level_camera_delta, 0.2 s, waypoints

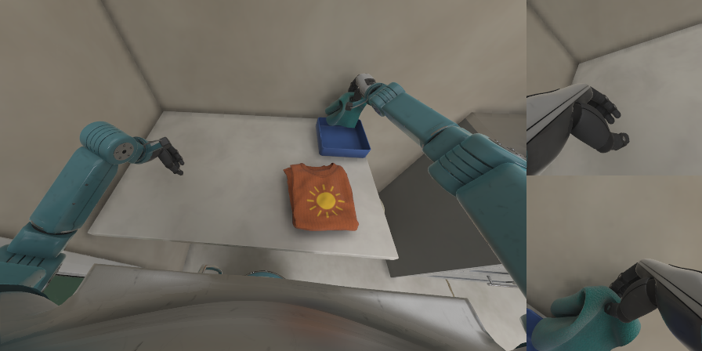R 346 397 641, 4 84 54, 6 -54 84, 7, tips 12 37 123, 22 57 125, 5 60 126. L -272 458 340, 30 95 -7, 34 -18 -92, 30, tips 15 -24 124, 21 -69 125, 4 -69 125. Base. Head 5 56. Camera 1401, 0 83 56, 100 0 0

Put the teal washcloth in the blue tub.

R499508496500500500493t506515495i499489496m500493497 L500500500500500500499t500500500i500501500m500501500 E500500
